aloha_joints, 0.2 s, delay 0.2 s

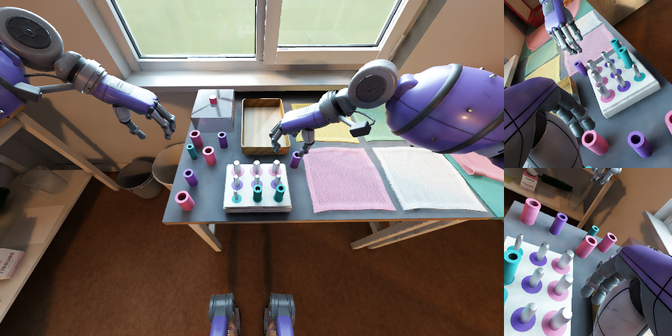R joints 101 54 -72 111 90 -59 -18, 486 -103 145, -1 2 -100, 34 94 1, 51, tips 15 14 125, 24 80 125, 6 80 125, -10 40 66. L joints 111 65 -76 94 117 -74 -60, 500 249 192, 0 0 -100, -10 100 0, 49, tips 15 -15 124, 23 -79 125, 6 -79 125, -10 -40 66. Torso joints 346. Base. Head 0 55. Camera 181 0 494, 57 0 -82, 0 -100 0
[1.938, 1.133, -1.318, 1.632, 2.045, -1.299, -1.041, 0.52, 0.015, -0.015, 0.124, 0.023, -0.079, 0.125, 0.006, -0.079, 0.125, -0.010, -0.040, 0.066, 1.759, 0.935, -1.261, 1.930, 1.574, -1.023, -0.314, 0.53, 0.015, 0.014, 0.125, 0.024, 0.080, 0.125, 0.006, 0.080, 0.125, -0.010, 0.040, 0.066, 0.346, 0.000, 0.000, 0.000, -0.002, 0.961]

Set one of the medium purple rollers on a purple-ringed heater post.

[1.938, 1.133, -1.318, 1.632, 2.045, -1.300, -1.041, 0.52, 0.015, -0.014, 0.124, 0.023, -0.079, 0.125, 0.006, -0.080, 0.125, -0.010, -0.040, 0.066, 1.736, 0.893, -1.221, 1.645, 1.723, -1.098, -0.692, 0.53, 0.015, 0.014, 0.125, 0.024, 0.080, 0.125, 0.006, 0.079, 0.125, -0.010, 0.041, 0.065, 0.346, 0.000, 0.000, 0.000, -0.005, 0.960]
